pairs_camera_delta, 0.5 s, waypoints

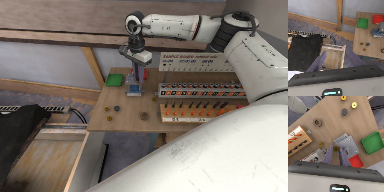R -28 -92 538, 1 64 77, -75 -51 43, 25. L -447 10 207, -14 19 97, 96 -23 18, 85. Base. Head -26 50. Camera 490, 0 -64 -77

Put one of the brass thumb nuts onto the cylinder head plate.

R: position x=-1 y=+1 z=+2 rotation rx=-0.1 ry=+39.9 rz=+48.5 grip=-25 | L: position x=+0 y=+0 z=+0 | base forward=+0 left=+0 turn_left=+0.0 | head pan=+0.3 tilt=-0.2
